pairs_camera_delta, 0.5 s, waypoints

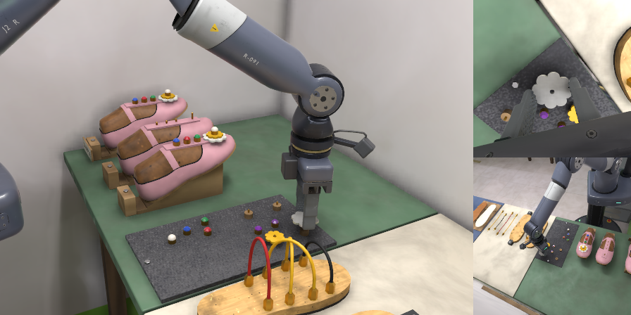R 119 98 847, -1 90 45, 10 44 -89, 42. Camera 508, 2 -90 -44

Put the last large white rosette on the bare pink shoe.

position x=-43 y=-98 z=+13 grip=-5
